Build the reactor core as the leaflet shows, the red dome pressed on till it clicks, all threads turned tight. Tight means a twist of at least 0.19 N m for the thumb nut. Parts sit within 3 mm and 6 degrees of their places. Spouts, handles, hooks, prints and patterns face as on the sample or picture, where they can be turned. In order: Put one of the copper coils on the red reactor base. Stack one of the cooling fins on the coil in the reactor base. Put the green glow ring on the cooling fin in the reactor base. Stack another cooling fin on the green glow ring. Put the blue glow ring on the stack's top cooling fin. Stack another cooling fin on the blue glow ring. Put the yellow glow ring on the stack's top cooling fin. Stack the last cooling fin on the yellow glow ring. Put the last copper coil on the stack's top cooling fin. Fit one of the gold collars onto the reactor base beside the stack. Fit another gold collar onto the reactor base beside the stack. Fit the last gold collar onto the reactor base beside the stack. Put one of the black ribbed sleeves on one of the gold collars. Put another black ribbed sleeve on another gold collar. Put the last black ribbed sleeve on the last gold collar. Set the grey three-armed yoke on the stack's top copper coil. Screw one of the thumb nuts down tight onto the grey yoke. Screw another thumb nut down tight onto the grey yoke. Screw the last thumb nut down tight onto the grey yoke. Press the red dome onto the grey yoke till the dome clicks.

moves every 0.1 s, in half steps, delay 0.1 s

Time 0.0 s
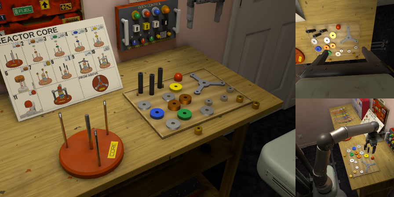C536 R550594489500600500587500550110e616521428

hold
B500504500
B500515500
B499529500
B499542500
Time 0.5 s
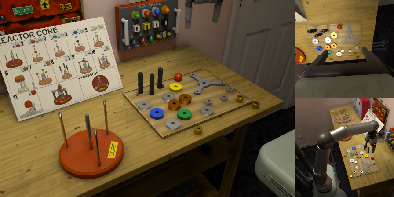C536 R545594486500600500587500550110e610521425

B500551500
B499557500
B499559501
B499556501
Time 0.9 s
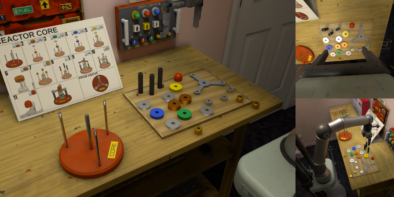C536 R524594473500600500587500550110e589521412

B499550500
B500541500
B499529500
B499515500
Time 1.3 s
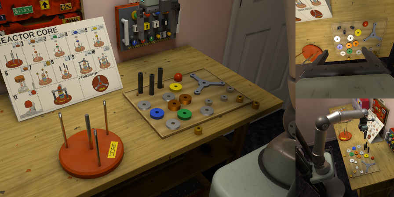C536 R507595464500600500587500550110e573521402

hold
hold
hold
hold
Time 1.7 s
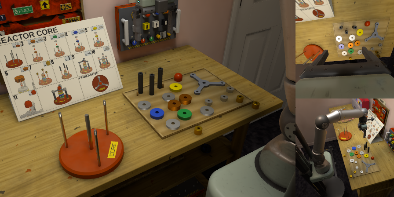C536 R507594463500600500587500550110e572521402

hold
hold
R508512499
R516526498499498498500
R525534498494488496500
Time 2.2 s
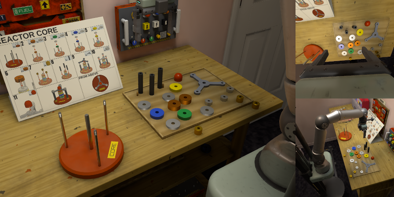C536 R508596463500600500587500550110e573521402

R528540496487478494500
R526536495484472491500
R521530495485470486460
R520526497487468486460
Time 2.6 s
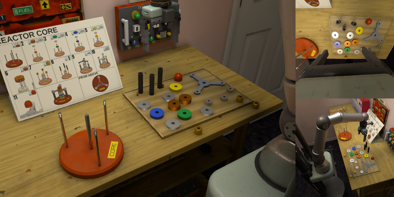C536 R514604462507599491577500564110e571523406

R522526497487468486460
R522524497487470486489
R520524497487470486500
R518526498488470483500
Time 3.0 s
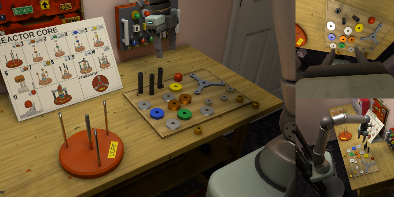C536 R519610462521597485559500581063e568526411

R521526499490470482500
R521524499492468482500
R521522499493468481500
R518524498493470481500
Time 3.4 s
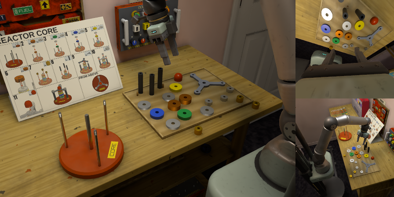C536 R523615461538591485538500593063e563529415

R519526500493470481500
R519526500495468480500
R517526500498468482500
R517526500498470482500
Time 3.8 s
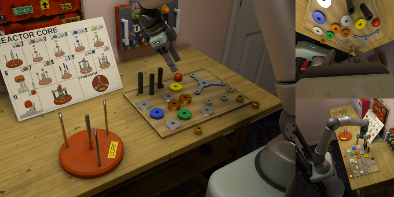C536 R527621461554584492514500599063e559531416

R517526500497470480500
R515526499499470479500
R515526499502470480500
R515526499504470482500
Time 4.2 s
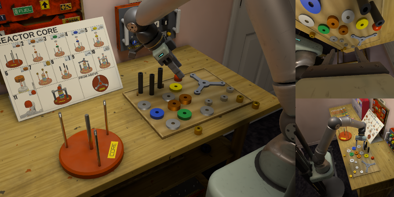C536 R531627461566575506491500600063e555533417

R515526499504468482500
R513528500504468482500
R513530500506470481500
R515540499507474483500
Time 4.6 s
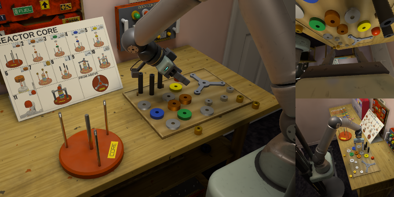C536 R534633461573564525467500595063e550535415

R515546499504480488500
R513540500502488493500
R506528500
R502516499
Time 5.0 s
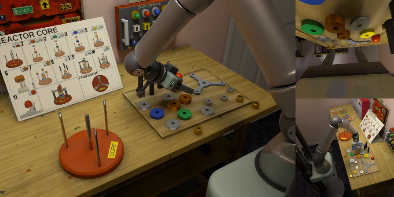C536 R537642461574557536455500589063e546539417

hold
hold
hold
hold
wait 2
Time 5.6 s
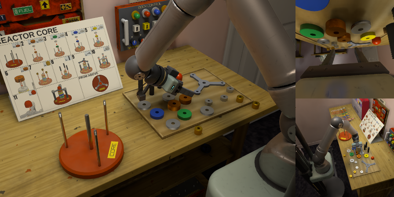C536 R537643461573557536456500590063e546539417

R500512500
R500524500
R498536501
R498540501
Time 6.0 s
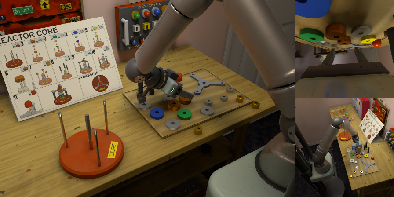C536 R537648461574557536456500590063e543542419

R500534500
R502522499
hold
hold
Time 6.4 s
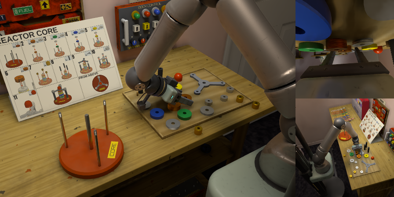C536 R537653461574557536456500590063e541545420

R500500500500500500469
hold
hold
hold
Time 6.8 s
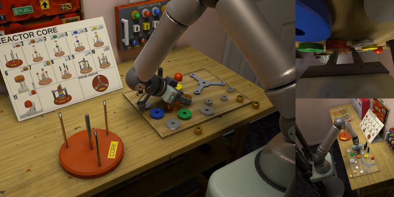C536 R537653461574557536456500590043e541545420

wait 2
R498488501
R495472498
R481452483
R463440468500498500500
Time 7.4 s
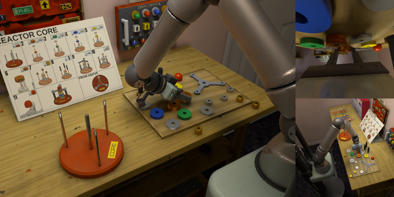C536 R535647460573557536456500590043e543541418

R447438457500492500500
R439442452502488499500
R435446447500486500500
R432450445500484500500
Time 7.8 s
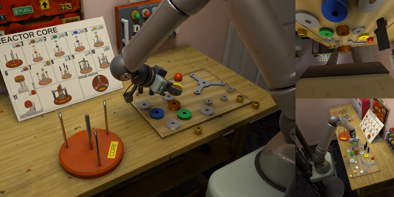C536 R522634449570558542448500586043e543536409

R432450445500482500500
R432452445499482498500
R431454443500484500500
R430458444500484500500
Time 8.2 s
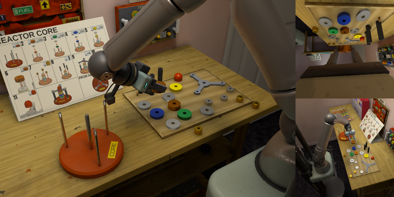C536 R507623436564558551437500578043e542535401

R429464442502484499500
R426470441502484499500
R426474439500482500500
R426478439500482500500
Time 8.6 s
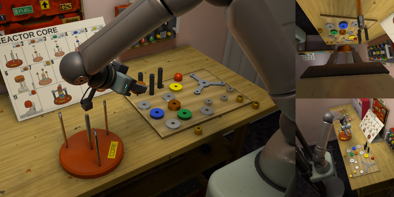C536 R491616423557557559428500569043e536537395

R423482438500484500500e461528480
R421488439500484500500
R423494438500484500500
R425500437500486500500e455538450
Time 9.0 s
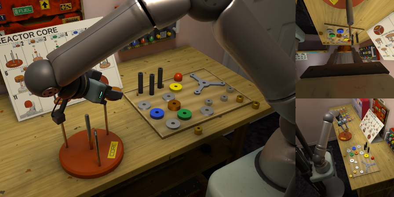C536 R474613408549557566420500560043e527544389

R432508445500490500500e457538443
R444512454e463538447
R465516472e473530465
R482518485e485520486
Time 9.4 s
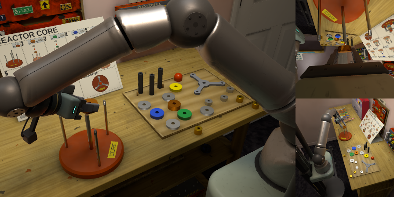C536 R462615398546557568417500556043e518552378

R494510496500498500500
hold
R500500500
hold
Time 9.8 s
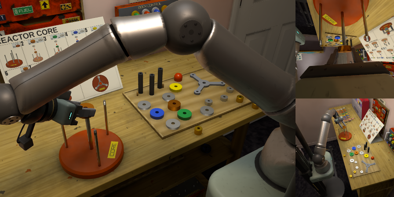C536 R461617397546557568417500555043e518553377

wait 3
R500502500
R501504502
R501508502
R500510500
R502510499
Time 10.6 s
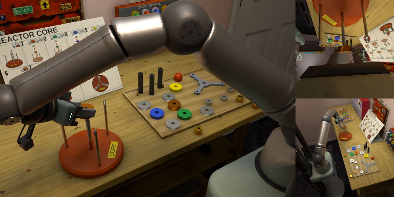C536 R461618398546557568417500555043e517554377

R502508499
hold
hold
hold
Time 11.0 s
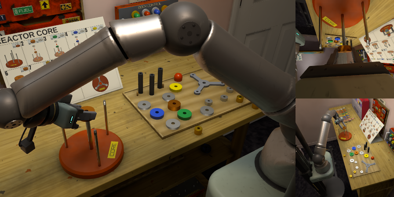C536 R461619398546557568417501555043e517554377

R500510500
R500526500
R498550501
R500570500
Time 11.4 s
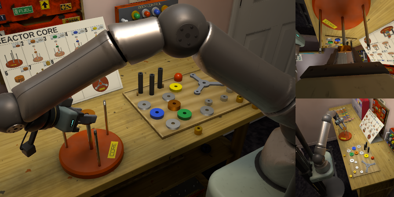C536 R461625398546557568417500555043e515556378

R500584500
R500586500
R500576500
R500558500
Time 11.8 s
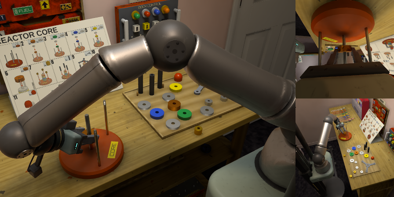C536 R461643398546557568417501555043e510565377

R500538500
R500524500
R500510500
R500502500501500502515
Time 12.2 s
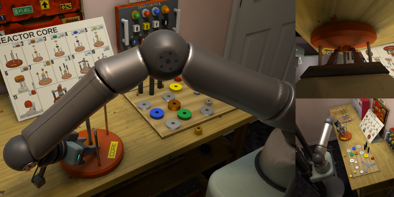C536 R461649398546557568417500555043e509568377

hold
hold
hold
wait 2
R500486500
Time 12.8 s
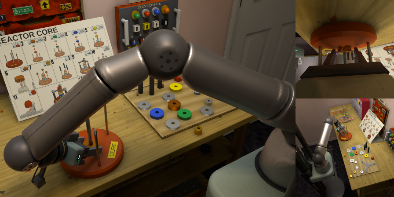C536 R461649398545557568417500555058e509567377

R501466502
R506440506
R513418512
R523410524
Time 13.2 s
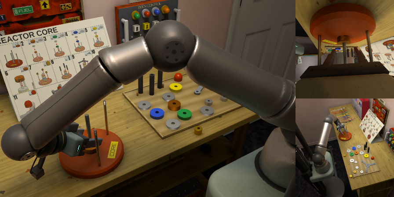C536 R463637399545557568417500555058e513560378

R535414539499500498508
R549430555499494498500
R559450566500486500500
R566468572500478500500
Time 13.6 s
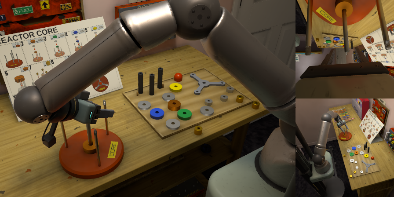C536 R473621411541558571414500551066e526544383

R567486576500472500500
R567500576500470500500
R567510576500470500500
R567518576500468500500
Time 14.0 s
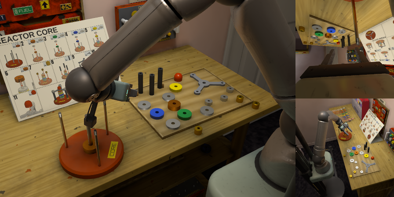C536 R488621428525557578405500530066e544530388

R566522574500468500500
R566528572500468500500
R565532571500470500500
R565534571500476500500
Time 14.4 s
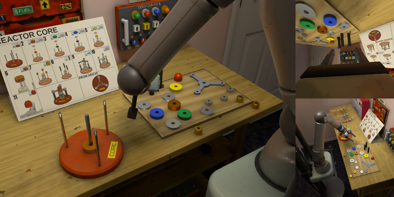C536 R502627445505557582400500506066e557524390

R565536571500484500500
R562542569500492500500
R562546567
R551552556
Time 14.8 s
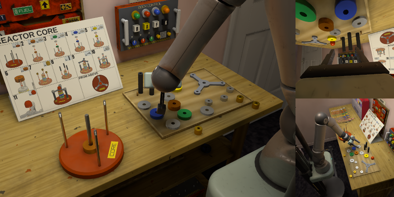C536 R516636461498557582400500498066e559524396

R540556543
R521546524
R508530510
R503514501
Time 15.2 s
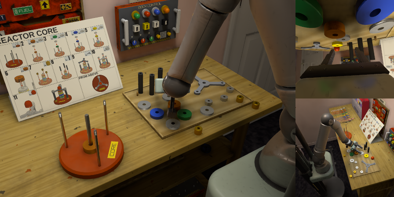C536 R521646467498557582400500498066e553529403

hold
hold
hold
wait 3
R500508500
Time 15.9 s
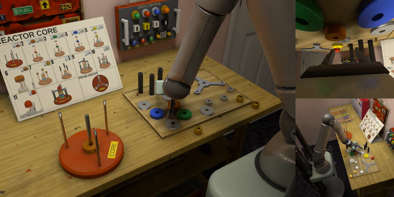C536 R522646467499557582400500498066e553529403

R500518500
R500528500
R500530500
R501524502
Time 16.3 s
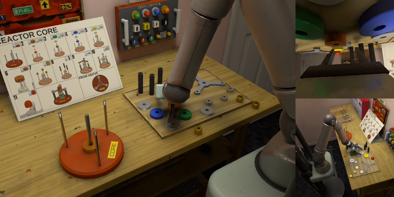C536 R522652467499557582400500498066e548532406

R500516500
R500508500
hold
hold
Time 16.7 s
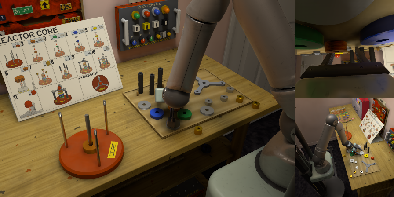C536 R522654467499557582400500498066e547534408

R500500500500498500468
hold
hold
hold
hold
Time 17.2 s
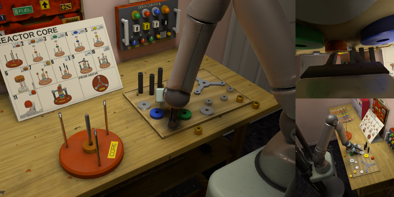C536 R522654467498557582400500497046e547534408

hold
R499484498
R496468495500502500500
R482450479
R464436464500506500500
